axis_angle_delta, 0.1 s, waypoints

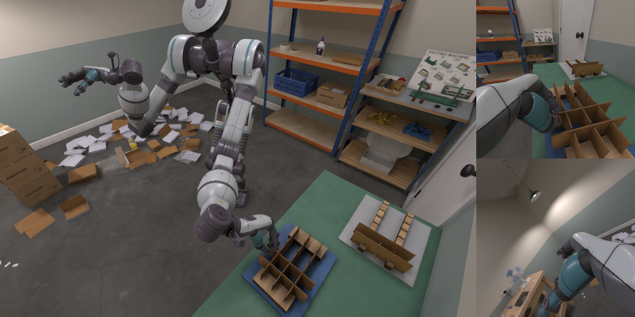R 610 -407 442, 92 -33 -22, -33 -94 7, 119, tips 21 -14 152, 30 130 154, 6 130 155. L 795 527 78, 12 50 -86, 94 -34 -6, 1, tips 21 -46 153, 30 -67 155, 5 -68 154. Base. Camera 1141 563 793, -68 -29 -67, -37 93 -3

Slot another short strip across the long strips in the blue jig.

right position: 0.0 0.0 0.0
left position: 0.0 0.0 0.0; rotation: 0.81 -0.59 0.00 0.4; gripper: 0.3; thumb: 0.0 0.2 0.0; index: 0.0 -0.2 0.0; middle: 0.0 -0.2 0.0
base: 0.0 0.1 0.0
